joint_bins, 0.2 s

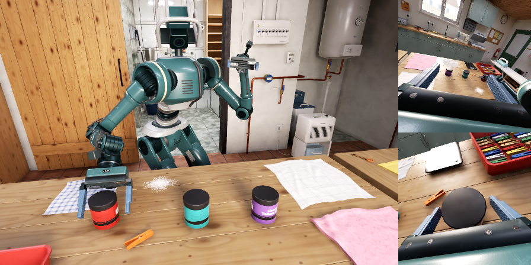R joints -39 32 50 119 24 -56 -148, 292 -637 43, 57 -58 -58, -72 -70 0, 109. L joints 41 13 -6 144 -113 83 15, 357 40 374, 44 -89 -7, -89 -45 10, 110. Torso joints 337. Camera 784 -870 457, -55 75 -37, 81 59 -1

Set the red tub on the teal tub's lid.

128 128 128 128 128 128 128 167 128 128 128 128 128 128 128 255 128
